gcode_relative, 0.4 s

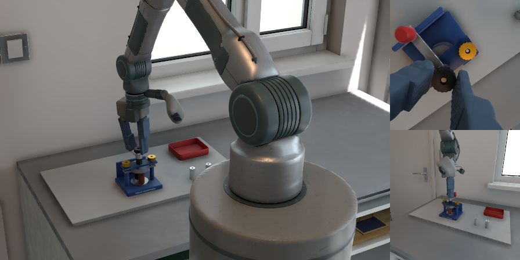R 598 34 141, -7 -5 -100, -81 -58 8, 26. Base. Camera -915 680 977, 80 -43 -43, -47 -88 1

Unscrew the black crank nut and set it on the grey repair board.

G91 G1 X8.6 Y-4.4 Z0.1 A-0.3 B0.0 C46.0 S35.8
